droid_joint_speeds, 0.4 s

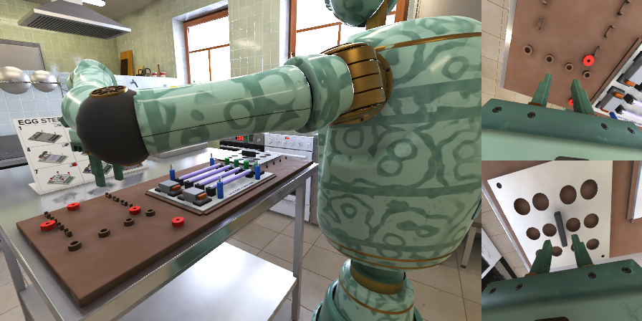R joints 102 30 -105 49 -109 100 -13, 630 -313 117, 0 1 -100, 0 100 1, 35. L joints 80 58 -60 85 127 -131 -98, 516 404 149, 0 0 -100, 17 -98 0, 35. Torso joints 339. Base. Camera -41 636 323, 58 -77 -26, -80 -60 -3

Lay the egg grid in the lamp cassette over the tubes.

[-0.10, 0.00, 0.02, 0.01, -0.01, -0.12, 0.07, 0.68, 0.00, -0.01, 0.00, -0.01, 0.00, 0.00, 0.00, 0.68, 0.000, 0.000, 0.000, 0.000]
